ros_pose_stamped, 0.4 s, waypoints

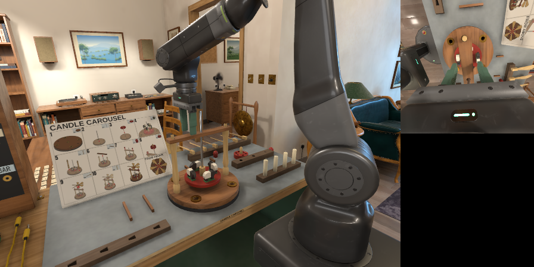R 472 127 1119, 0 -1 -100, 100 1 0, 46. Base. Camera -129 443 1319, 82 -49 -31, -53 -85 -4
pose: {position: {x: 0.4716, y: 0.1268, z: 1.1188}, orientation: {x: 0.704, y: 0.710, z: -0.002, w: 0.002}}
gripper: {position: 0.0459}
base: {forward: 0.0000, left: 0.0000, turn_left: 0.000}

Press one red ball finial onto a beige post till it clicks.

pose: {position: {x: 0.4713, y: 0.0837, z: 1.1850}, orientation: {x: 0.704, y: 0.710, z: -0.003, w: 0.002}}
base: {forward: 0.0001, left: 0.0000, turn_left: 0.000}
